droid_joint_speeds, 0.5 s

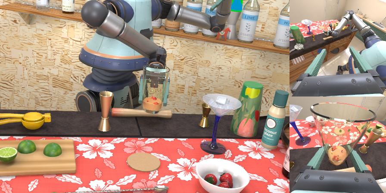R joints 113 51 -136 120 -144 100 131, 478 -415 92, 50 -76 -42, -84 -55 0, 69. L joints 71 39 -21 110 -60 88 5, 353 83 353, -5 -89 -45, -94 -11 32, 80. Torso joints 395. Camera 1097 -1381 576, -52 77 -38, 80 59 10

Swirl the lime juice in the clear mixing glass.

[0.56, 0.44, 0.05, 0.25, 0.07, 0.07, -0.68, 0.26, 0.00, 0.00, 0.00, 0.00, 0.00, 0.00, 0.00, 0.00, 0.001]
